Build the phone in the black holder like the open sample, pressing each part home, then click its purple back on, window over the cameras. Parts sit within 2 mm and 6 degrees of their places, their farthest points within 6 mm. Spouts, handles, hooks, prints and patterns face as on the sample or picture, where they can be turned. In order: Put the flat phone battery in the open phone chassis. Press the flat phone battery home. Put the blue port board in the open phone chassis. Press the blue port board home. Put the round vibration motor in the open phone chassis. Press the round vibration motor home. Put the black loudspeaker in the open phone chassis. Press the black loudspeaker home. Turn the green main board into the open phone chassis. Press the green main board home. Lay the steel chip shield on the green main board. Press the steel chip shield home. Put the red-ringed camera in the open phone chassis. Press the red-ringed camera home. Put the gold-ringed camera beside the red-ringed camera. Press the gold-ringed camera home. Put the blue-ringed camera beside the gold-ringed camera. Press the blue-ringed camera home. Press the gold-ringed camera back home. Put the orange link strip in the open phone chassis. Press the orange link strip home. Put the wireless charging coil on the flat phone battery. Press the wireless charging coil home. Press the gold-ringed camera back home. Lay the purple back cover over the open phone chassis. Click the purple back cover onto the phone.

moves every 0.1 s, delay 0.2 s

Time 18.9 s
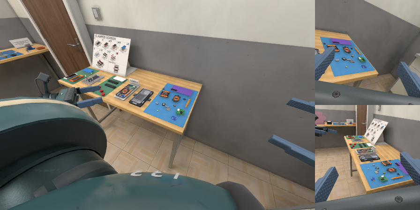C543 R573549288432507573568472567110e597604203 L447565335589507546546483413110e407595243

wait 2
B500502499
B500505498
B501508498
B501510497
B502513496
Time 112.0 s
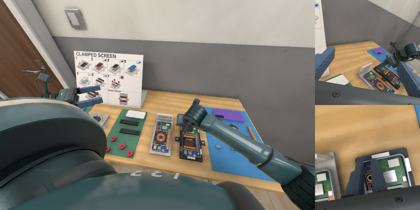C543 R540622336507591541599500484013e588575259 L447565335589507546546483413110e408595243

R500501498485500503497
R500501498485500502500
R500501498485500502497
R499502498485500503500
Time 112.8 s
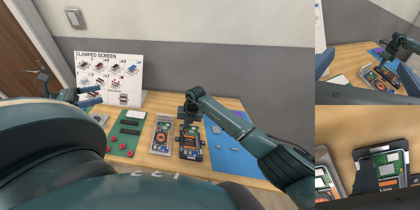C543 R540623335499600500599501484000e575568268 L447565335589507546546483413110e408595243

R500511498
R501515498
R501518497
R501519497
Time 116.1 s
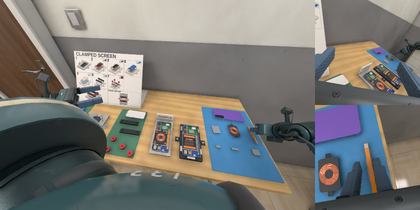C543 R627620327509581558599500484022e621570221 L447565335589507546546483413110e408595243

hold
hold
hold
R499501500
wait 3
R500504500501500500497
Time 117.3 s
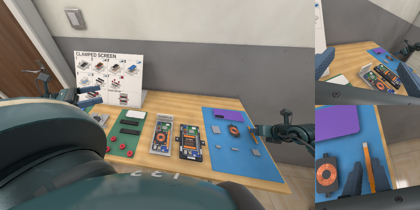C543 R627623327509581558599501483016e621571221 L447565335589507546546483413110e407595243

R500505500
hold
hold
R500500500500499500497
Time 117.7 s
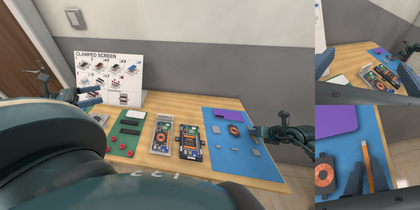C543 R627625327510581558599500483016e620572221 L447565335589507546546483413110e408595243

R500500500500500500496
hold
R500500500500500500497
hold
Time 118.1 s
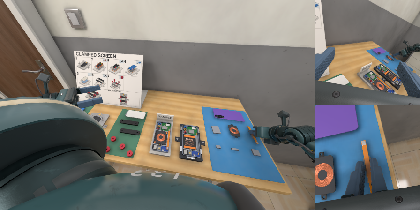C543 R627625327510581558599500483012e620572221 L447565335589507546546483413110e408595243

R500500500500500500497
hold
hold
hold
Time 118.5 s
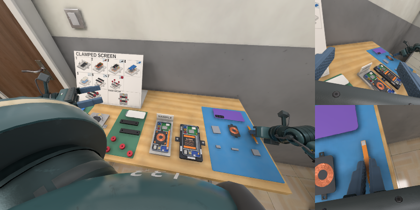C543 R627625327509581558599500483008e620572221 L447565335589507546546483413110e408595243

hold
R500495500
R499491500
R496486500
R491484498
R478486496
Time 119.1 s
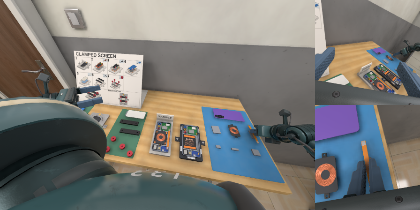C543 R626622327509581558599500483008e621571221 L447565335589507546546483413110e408595243

R465491494
R455496492
R450499491
R449501491
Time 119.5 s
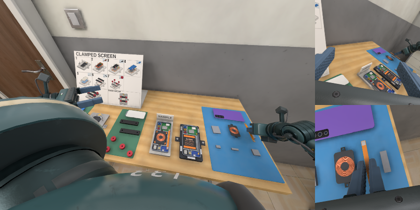C543 R613617325510581558599500483008e621571220 L447565335589507546546483413110e408595243

R448500491
R448500491
R449500492
R449501491
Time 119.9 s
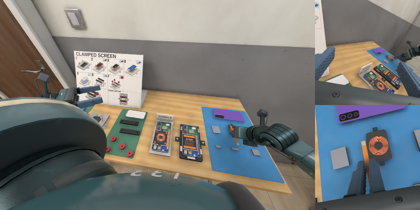C543 R591617321509581558599500483008e618576222 L447565335589507546546483413110e408595243

R448502491
R448504491
R450507491
R452508492
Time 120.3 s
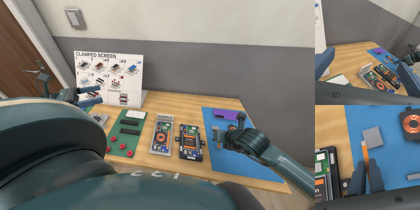C543 R570618317509581558599500484008e611582228 L447565335589507546546483413110e408595243

R457507493
R471504495
R484503497
R494502499
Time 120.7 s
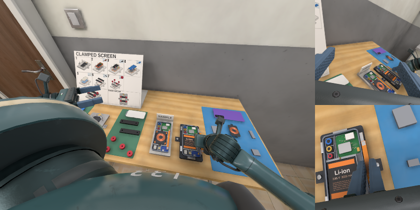C543 R552621314509581558599500484008e603588234 L447565335589507546546483413110e408595243

hold
hold
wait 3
R501500500
hold
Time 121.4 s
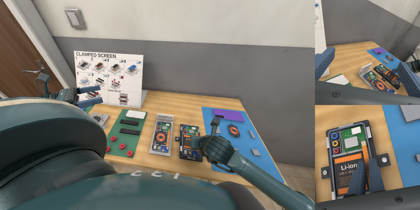C543 R551621314509581558599500484008e602588234 L447565335589507546546483413110e408595243

R501499500
hold
hold
R500501500501500499500
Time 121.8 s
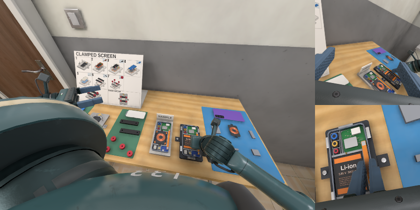C543 R551621314509581558599500484008e602588234 L447565335589507546546483413110e408595243

R500503501502500499500
R500503501
R500503500500500500506
hold
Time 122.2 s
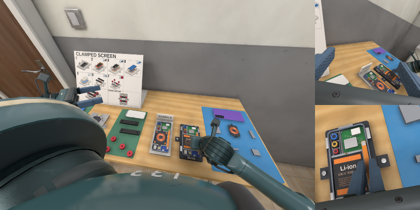C543 R551622314510580559599500484008e602589234 L447565335589507546546483413110e408595243

R500501500
hold
hold
hold
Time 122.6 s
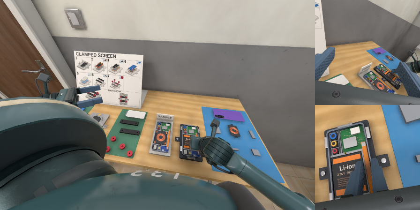C543 R551622314510580559599500484014e602589234 L447565335589507546546483413110e408595243

hold
hold
hold
hold
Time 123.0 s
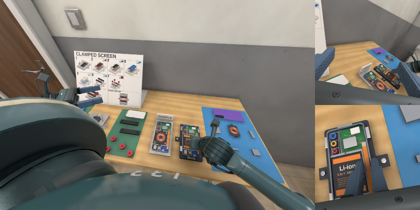C543 R551622314510580559599500484014e602589234 L447565335589507546546483413110e408595243

hold
hold
R500499500497500501500
R500498500494500501500
